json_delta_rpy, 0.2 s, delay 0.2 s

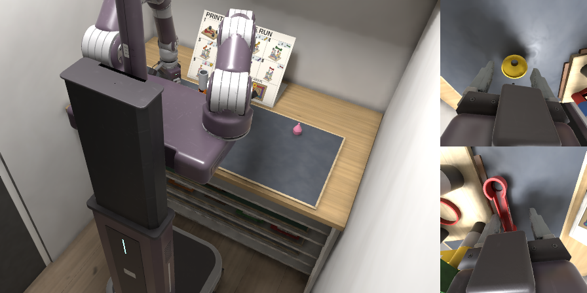R 471 -38 46, -1 -1 -100, 100 2 -1, 65. L 442 232 69, 0 0 -100, -40 -92 0, 80. Base. Camera -679 -491 1111, 64 27 -72, 45 -89 6

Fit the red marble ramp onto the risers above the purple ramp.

{"right": {"position": {"x": -0.8, "y": 0.0, "z": -0.6}}}
